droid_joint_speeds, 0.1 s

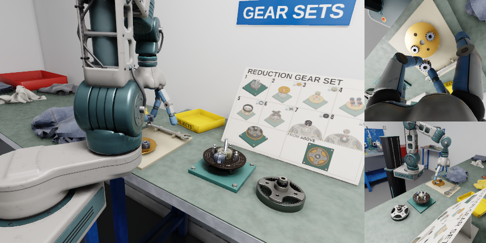R joints 52 -57 -7 127 1 60 24, 430 -113 120, 0 -1 -100, 94 -34 1, 25, tips 0 -22 157, 98 0 156, 0 22 157, -98 0 156. Torso joints 578. Base. Camera -241 -349 371, 92 17 -36, 20 -98 4

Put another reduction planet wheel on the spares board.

[-0.10, 0.01, 0.24, 0.30, -0.03, -0.57, 0.29, 0.94, 0.000, 0.000, 0.000, 0.000, 0.000, 0.000, 0.000, 0.000, 0.000, 0.000, 0.000, 0.000, 0.001, 0.000, 0.000, 0.00]
